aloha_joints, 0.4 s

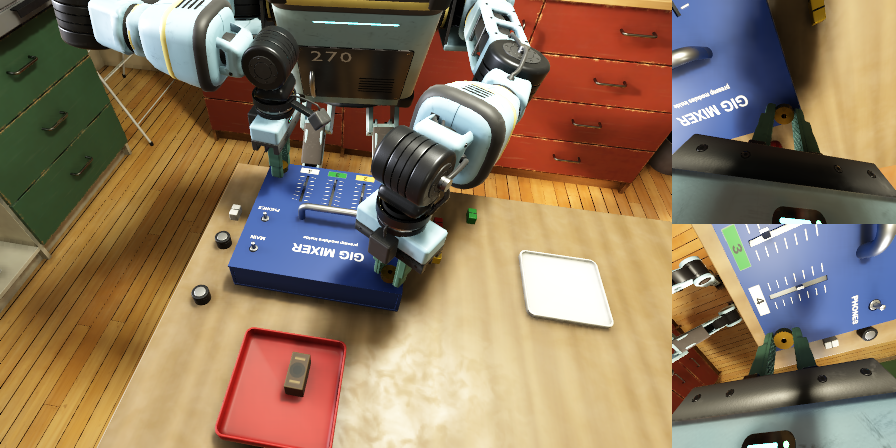R joints 136 35 -98 117 -79 86 3, 436 -127 908, -1 -1 -100, 98 -22 -1, 24. L joints 122 3 -79 42 83 -98 0, 663 68 910, -1 0 -100, 64 77 0, 25. Torso joints 340. Base. Camera 1014 -5 1420, -65 -2 -76, -5 100 2
[2.137, 0.047, -1.387, 0.738, 1.447, -1.710, -0.008, 0.22, 2.368, 0.617, -1.711, 2.036, -1.385, 1.501, 0.047, 0.22, 0.340, 0.000, 0.000, 0.000]

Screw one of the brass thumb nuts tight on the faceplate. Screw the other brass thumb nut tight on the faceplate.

[2.147, 0.050, -1.419, 0.733, 1.489, -1.694, -0.922, 0.00, 2.410, 0.608, -1.763, 2.031, -1.360, 1.465, 0.935, 0.00, 0.340, 0.000, 0.000, 0.000]
